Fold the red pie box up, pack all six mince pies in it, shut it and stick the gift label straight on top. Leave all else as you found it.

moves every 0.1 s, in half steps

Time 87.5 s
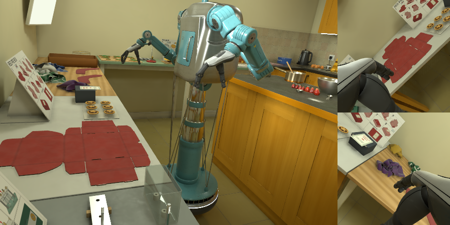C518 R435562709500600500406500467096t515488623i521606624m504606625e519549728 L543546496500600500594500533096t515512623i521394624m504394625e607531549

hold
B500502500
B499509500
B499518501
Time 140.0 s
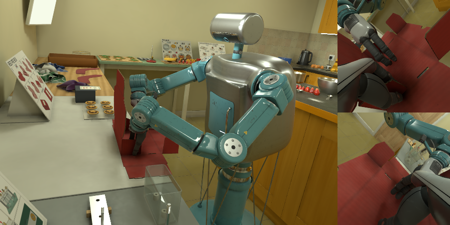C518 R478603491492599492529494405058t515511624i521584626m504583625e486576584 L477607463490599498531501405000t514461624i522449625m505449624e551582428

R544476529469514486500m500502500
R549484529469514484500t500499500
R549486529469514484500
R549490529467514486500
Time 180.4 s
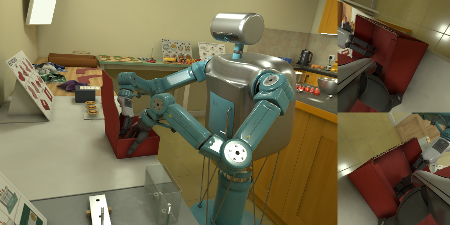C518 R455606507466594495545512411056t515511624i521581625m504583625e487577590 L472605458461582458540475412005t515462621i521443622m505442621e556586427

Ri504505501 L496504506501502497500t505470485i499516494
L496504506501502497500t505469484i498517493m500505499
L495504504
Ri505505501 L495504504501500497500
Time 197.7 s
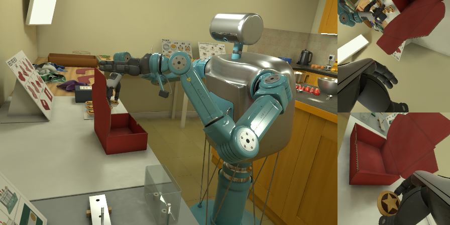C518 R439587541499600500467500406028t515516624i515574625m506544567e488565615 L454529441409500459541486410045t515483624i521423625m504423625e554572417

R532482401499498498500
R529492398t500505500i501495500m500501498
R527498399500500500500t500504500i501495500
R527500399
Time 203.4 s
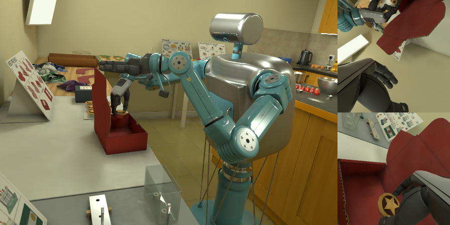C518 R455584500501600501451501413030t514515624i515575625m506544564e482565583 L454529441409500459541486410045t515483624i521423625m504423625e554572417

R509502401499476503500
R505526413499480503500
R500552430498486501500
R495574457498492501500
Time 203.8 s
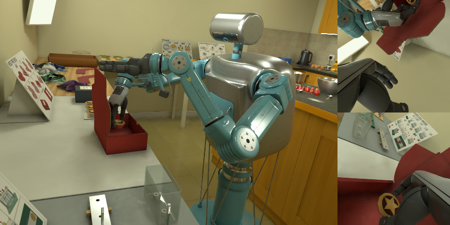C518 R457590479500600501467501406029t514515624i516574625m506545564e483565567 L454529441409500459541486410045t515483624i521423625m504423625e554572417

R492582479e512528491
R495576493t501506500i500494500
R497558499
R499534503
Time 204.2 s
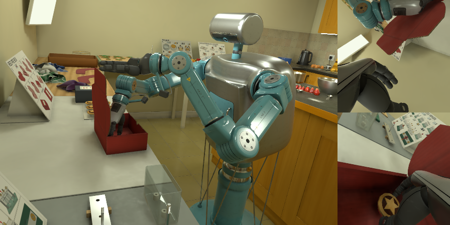C518 R456605476500600500468500405029t514515624i515574625m506545564e486570566 L454529441409500459541486410045t515483624i521423625m504423625e554572417

hold
R500502500
hold
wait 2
Rt501504499i500496499
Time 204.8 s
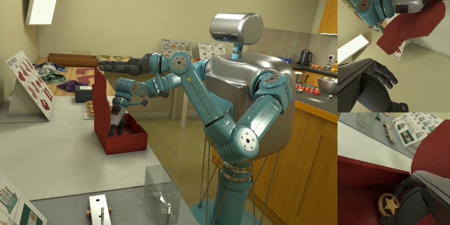C518 R456606476500600500468500405029t515515625i515574625m506544564e486571566 L454529441409499459541486410045t515483624i521423625m504423625e554572417

Rt500501500i500499500
Rt500499500i500501500
Rt500499500i500502500
Rt500498500i500502500
Rt500497500i500502500
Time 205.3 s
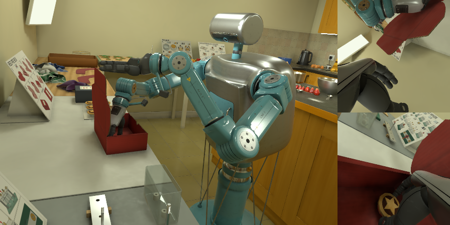C518 R456606476500600500468500405032t515514624i515576625m506545564e486571566 L454529441409500459541486410045t515483624i521423625m504423625e554572417

Rt500495500i500507500m500500502
Rt500494500i500508500m500499505
Rt500497500m500499507
Rm500499507
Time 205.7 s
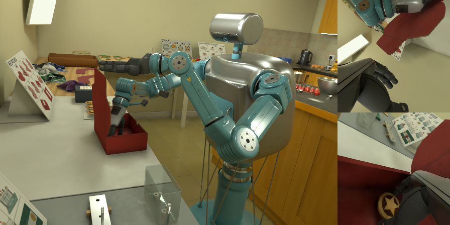C518 R456606476500600500468500405041t515508624i515584625m506544568e486571566 L454529441409500459541486410045t515483624i521423625m504423625e554572417

R501492502m500500505
R501454504t500501500m500500503
R501414508
R495408532m500500501
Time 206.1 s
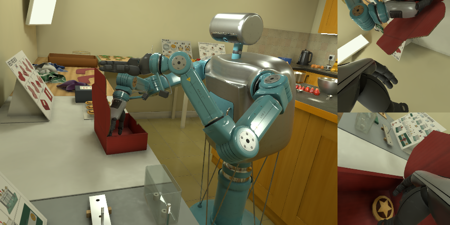C518 R456597477499600500468499405040t515509624i515584625m506543573e484567566 L454529441409499459541486410045t515483624i521423625m504423625e554572417

R486426560
R476458587
R471484602
R469500609
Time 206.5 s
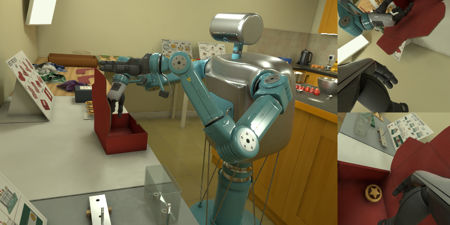C518 R451587494499600499468499405040t515509624i515584625m506543574e482565580 L454529441409499459541486410045t515483624i521423625m504423625e554572417

R469500609
R469500609
R469500609e511494583
R467500610
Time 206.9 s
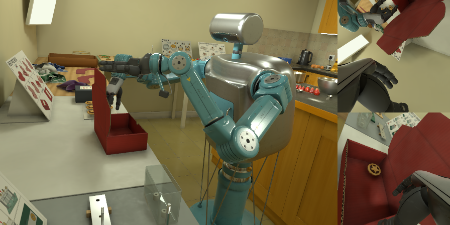C518 R445587517499600499468499405040t515509624i515584625m506543574e483566598 L454529441409499459541486410045t515483624i521423625m504423625e554572417

R462502607t500497500i500503500
R450508597t500496500i500504500
R433514586
R418518574
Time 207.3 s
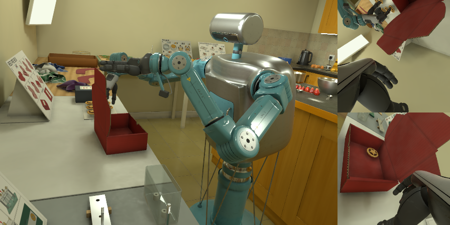C518 R434588538500600499468499405045t515506624i515588625m506543574e486564609 L454529441409499459541486410045t515483624i521423625m504423625e554572417

R411522564
R408526557
R413526553
R444516533
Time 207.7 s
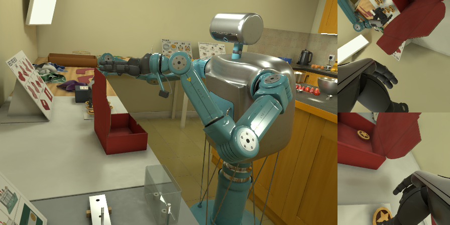C518 R415593550500600499468499405045t515506624i515588625m506543574e483560603 L454529441409500459541486410045t515483624i521423625m504423625e554572417

hold
hold
hold
hold
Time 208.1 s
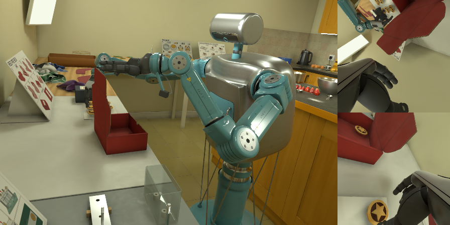C518 R412594552500600500468499405045t515506624i515588625m506543574e482559601 L454529441409499459541486410045t515483624i521423625m504423625e554572417

R501530502
R504554505
R501558504
R501540502
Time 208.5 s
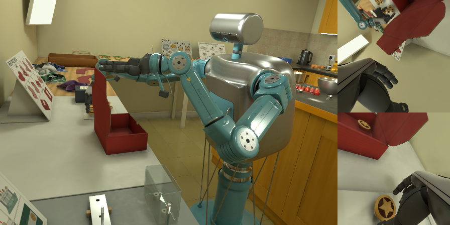C518 R413601553500600500468500405045t515506624i515588625m506543574e483563602 L454529441409500459541486410045t515483624i521423625m504423625e554572417

R500522500
hold
hold
Rt500502500i500498500
Rt500508500i500492500
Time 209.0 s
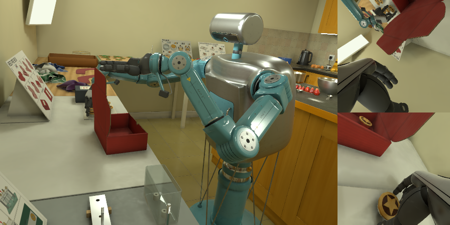C518 R413605553500600500468500405044t515506624i515587625m506543574e483564601 L454529441409499459541486410045t515483624i521423625m504423625e554572417

Rt500512500i500489500
Ri500489500
Rt501510500i501488500
Rt501500500i501497500
Rt501504499i501495499m500500497
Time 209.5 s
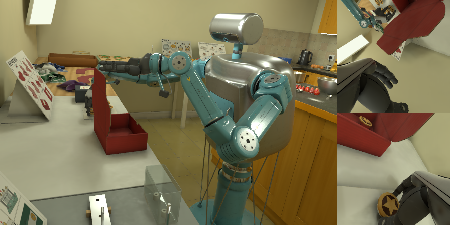C518 R413605553500600500468500405033t515513625i515579626m506543574e483564601 L454529441409500459541486410045t515483624i521423625m504423625e554572417

hold
R502494499t500508499i500493499m500500497
R510460492m500500497
R522426485m500500497
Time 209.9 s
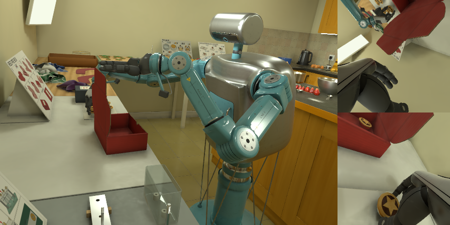C518 R414602552500600500468500405032t515514624i515578625m506543570e483564602 L454529441409500459541486410045t515483624i521423625m504423625e554572417

R547426470m500500497e505486532
R569446456e511498536
R581460447m500500497
R583464442
